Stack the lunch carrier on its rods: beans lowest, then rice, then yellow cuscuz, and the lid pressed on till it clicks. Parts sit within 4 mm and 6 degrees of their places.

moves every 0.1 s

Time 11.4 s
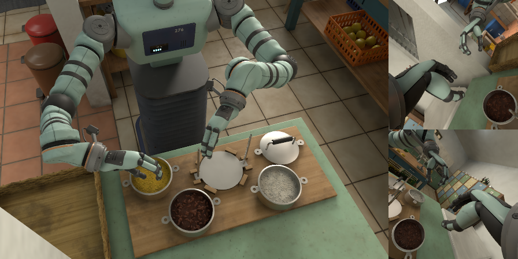C555 R472665329552585491584447486033t513517604i518562605m504562605e400677389 L507665346478585452535553577033t512483604i518438605m504438605e569678431

hold
hold
hold
R501503502 L500503501
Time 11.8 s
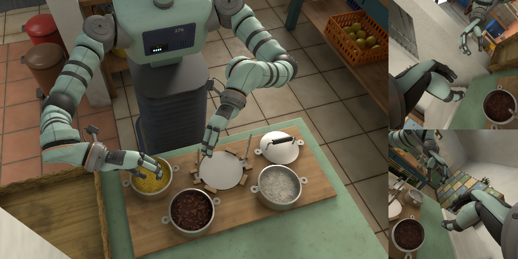C555 R472665329552585491584447486033t513517604i518562605m504562605e400677389 L507665347478585452535553577033t512483604i518438605m504438605e569678431

R503510502 L499510501
R505520502 L497520500
R506530502 L496530498
R507539502500500499500 L495540497
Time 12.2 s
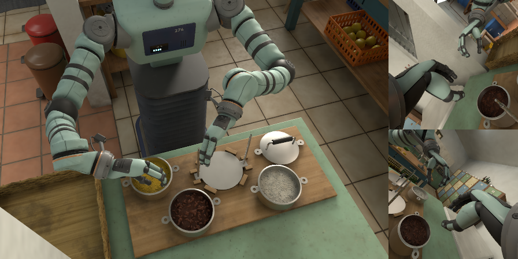C555 R474674329552585491584447486033t513517604i518562605m504562605e400683390 L506674346478585452535553577033t512483604i518438605m504438605e569684432

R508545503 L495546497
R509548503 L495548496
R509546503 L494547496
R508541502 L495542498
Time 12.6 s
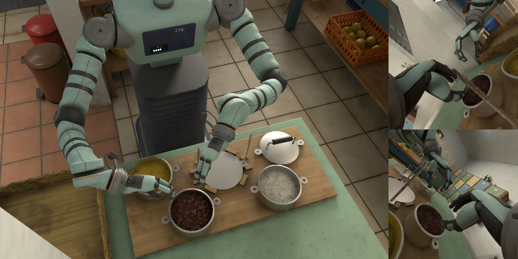C555 R478698330553584492583447486033t513517604i518562605m504562605e401696394 L503698343478585452535553577033t512483604i518438605m504438605e566697435

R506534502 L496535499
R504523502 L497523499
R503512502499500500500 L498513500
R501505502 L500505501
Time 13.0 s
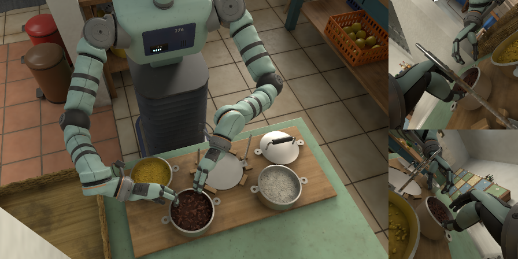C555 R480707330553584491583446486033t513517604i518562605m504562605e403702396 L502707342478585452535553577033t512483604i518438605m504438605e564704437

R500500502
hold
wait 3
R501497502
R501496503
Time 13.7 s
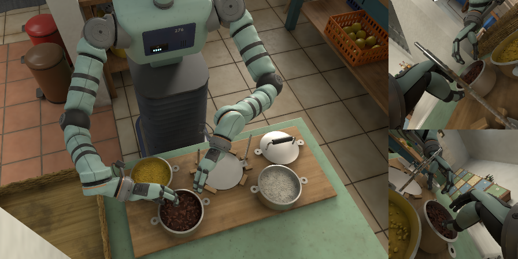C555 R480708330553584491583446486033t513517604i518562605m504562605e403702396 L502708343478585452535553577033t512483604i518438605m504438605e564704437

hold
hold
R497497501500501500500 L498497500500502501500
R492496501 L495496499500504501500
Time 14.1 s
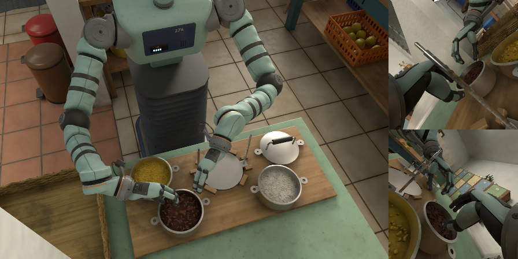C555 R479707330553584491583446486033t513517604i518562605m504562605e402702396 L502707342477585452536553577033t512483604i518438605m504438605e564703437

R486497501500501501500 L491497498500507500500
R483499501500502501500 L488498497500509500500
R486501501500502500500 L490499498500507500500
R491502501 L494500499499505500500
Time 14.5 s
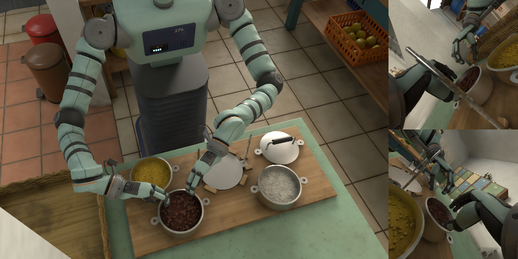C555 R474707330552585490583447484033t513517604i518562605m504562605e397703398 L498707341472585455543553573033t512483604i518438605m504438605e563700434

R496500501
hold
hold
R500503502t500505500i500495500m500495500 L500503502t500495500i500504500m500505500
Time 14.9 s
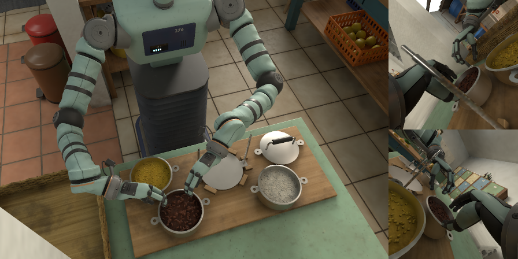C555 R472708330552585489583447484033t513517604i518562605m504562605e397703398 L497708341471585455546553571033t512483604i518438605m504438605e563699434

R500509502501500500500 L500508502
R500515502m500495500 L500515502i500504500m500505500
R501519502t500504500i500495500m500495500 L500520502t500496500i500504500m500505500
R501517502t500503500m500495500 L500517502t500496500i500504500m500505500
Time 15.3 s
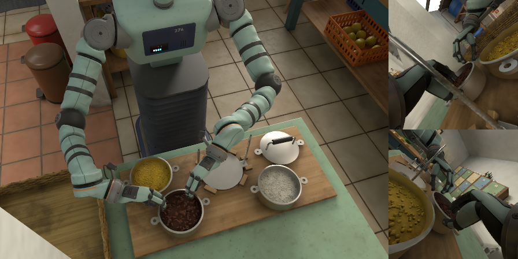C555 R472715330552585490583447483022t513522604i518557605m504556605e397706399 L497715341471585455546553571023t512478604i518442605m504444605e562703436

R500511501t500503500i500495500m500495500 L500511502i500504500m500505500
R500504501t500504500i500495500m500495500 L500504502t500496500i500504500m500505500
Ri500495500m500495500 Lt500496500i500504500m500505500
Rt500504500i500495500m500495500 Lt500496500i500504500m500505500
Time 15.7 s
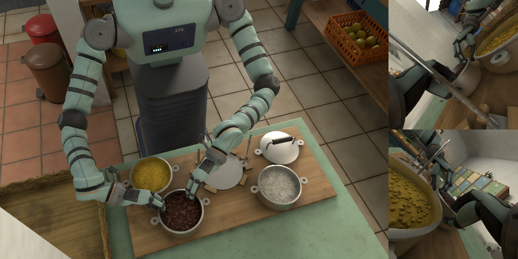C555 R472718330552585490583447483012t513526604i518551605m504550605e398708400 L496718341471585455546553571013t512474604i518447605m504450606e562705436

Rt500504500i500495500m500495500 Lt500496500i500505500m500506500
Rt500504500i500495500m500495500 Lt500496500i500505500m500506500
Rt500504500i500500499m500500499 Lt500496500i500505500m500502499
Rt500504500i500501499m500501499 Lt500496500i500505500m500500499
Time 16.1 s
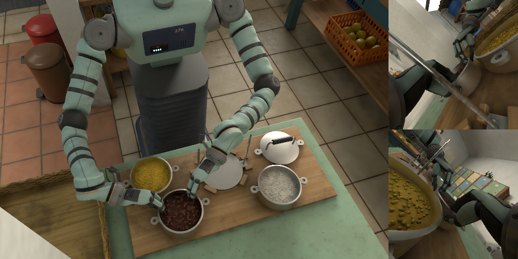C555 R472718330552585490583447483005t513530604i518547606m504546606e398708400 L497718341471585455546553571005t513470604i518452605m503454606e562705436

Rt500504500 Lt500501500i500505500
Rt500506498i500493498m500495499 Lt500495498i500503498m500505498
Rt501513494i499486496m500492497 Lt501487495i499509496m500508497
Rt502520490i499483493m500490496 Lt503478491i499514493m501510496
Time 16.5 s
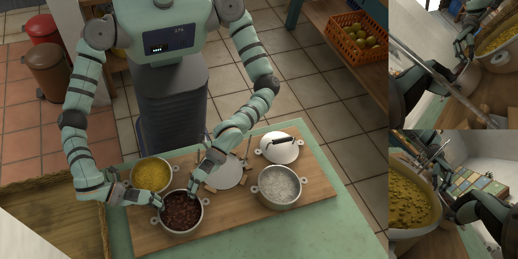C555 R472718330552585490583447483001t513533604i518547605m503547605e398708400 L496718341471585455546553571002t513469604i518454606m503454606e562705436

Lt503479491
Li498514494m501510495
L500499502500500500500
Lt501485493i497511494m499509495
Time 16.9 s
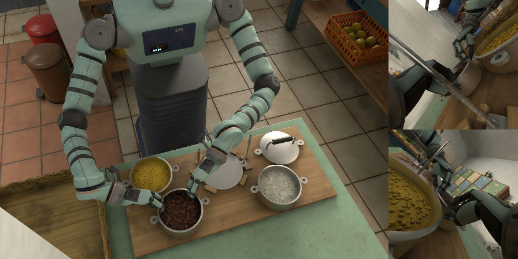C555 R472718330552585490583447483000t514534603i524544605m503545605e398708400 L497718341471585455546553572000t513466603i519455605m505455606e562704436

Rt502518492i493486493 Lt501487495i498510495m499508496
R500498502 L501498501t502484493i498512494m500510495
R500493502 L501493501t502482492i498514493
R500486501 L501487502t503482492m501511494
